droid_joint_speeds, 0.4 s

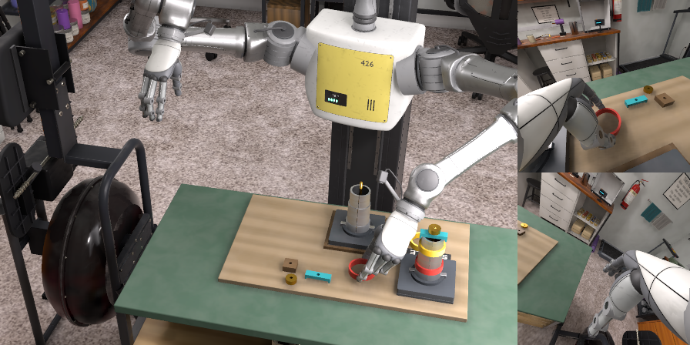R joints 75 75 -28 96 -102 99 -146, 594 -319 1121, 0 0 -100, 100 0 0, 104, tips 9 -10 133, 25 112 135, 7 113 135, -11 113 131. L joints 100 71 -115 109 52 -25 108, 727 225 900, 8 -46 -88, -99 -17 0, 35, tips 13 -15 134, 16 -83 135, 7 -48 72, -11 -44 64. Torso joints 569. Base. Camera 1946 521 2029, -75 -33 -58, -40 92 -1

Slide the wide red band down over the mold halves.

[0.00, 0.00, 0.00, 0.00, 0.00, 0.00, 0.00, 0.00, 0.000, 0.000, 0.000, 0.000, 0.000, 0.000, 0.000, 0.000, 0.000, 0.000, 0.000, 0.000, 0.11, 0.00, -0.06, 0.01, 0.10, 0.01, -0.05, 0.81, 0.000, -0.001, -0.002, 0.000, 0.000, 0.000, 0.000, -0.001, -0.007, 0.000, -0.002, -0.005, -0.001, 0.000, 0.000, 0.000]
